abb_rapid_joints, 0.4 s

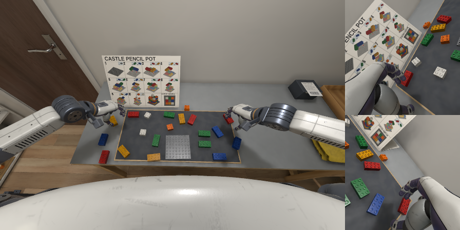R joints 42 81 -72 127 39 -41 45, 422 -295 139, -1 0 -100, 94 34 -1, 54, tips 15 12 124, 24 81 125, 6 81 125, -10 40 66, -21 39 60. L joints 19 68 -39 121 56 -49 11, 450 260 141, -1 0 -100, -82 57 0, 53, tips 15 -13 125, 23 -81 125, 6 -81 125, -10 -40 66, -21 -39 60. Torso joints 758. Base. Head -1 58. Camera 118 -1 695, 53 -1 -85, -2 -100 0
T_ROB_R: MoveAbsJ [41.5,81.3,-72.4,127.1,38.9,-40.5,44.8], vmax, fine, tool0;
T_ROB_R: g_MoveTo 53.9;
T_ROB_R: Set_thumb [15.1,12.3,124.4];
T_ROB_R: Set_index [23.6,81.0,125.4];
T_ROB_R: Set_middle [6.0,81.5,125.2];
T_ROB_R: Set_ring [-9.7,40.1,66.3];
T_ROB_R: Set_little [-21.5,39.2,59.7];
T_ROB_L: MoveAbsJ [18.6,68.2,-39.2,121.0,56.0,-48.9,11.1], vmax, fine, tool0;
T_ROB_L: g_MoveTo 53.4;
T_ROB_L: Set_thumb [14.9,-12.7,124.5];
T_ROB_L: Set_index [23.5,-81.0,125.2];
T_ROB_L: Set_middle [5.8,-81.3,125.4];
T_ROB_L: Set_ring [-10.0,-40.1,65.9];
T_ROB_L: Set_little [-21.5,-39.0,60.0];
Set_torso [757.7];
Set_base [0.0,0.0,0.0];
Set_head [-1.2,57.9];

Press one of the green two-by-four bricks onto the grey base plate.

T_ROB_R: MoveAbsJ [37.0,61.2,-74.8,129.4,14.6,-68.7,76.0], vmax, fine, tool0;
T_ROB_R: g_MoveTo 54.3;
T_ROB_R: Set_thumb [15.3,12.7,124.4];
T_ROB_R: Set_index [23.6,80.9,125.4];
T_ROB_R: Set_middle [6.0,81.6,125.2];
T_ROB_R: Set_ring [-9.7,40.2,65.8];
T_ROB_R: Set_little [-21.3,39.2,59.8];
T_ROB_L: MoveAbsJ [18.6,68.1,-39.2,120.8,56.0,-48.8,11.0], vmax, fine, tool0;
T_ROB_L: g_MoveTo 53.2;
T_ROB_L: Set_thumb [14.9,-12.5,124.5];
T_ROB_L: Set_index [23.6,-81.4,125.3];
T_ROB_L: Set_middle [5.8,-81.4,125.4];
T_ROB_L: Set_ring [-10.1,-40.7,65.8];
T_ROB_L: Set_little [-21.2,-39.0,60.1];
Set_torso [759.1];
Set_base [0.0,0.1,0.0];
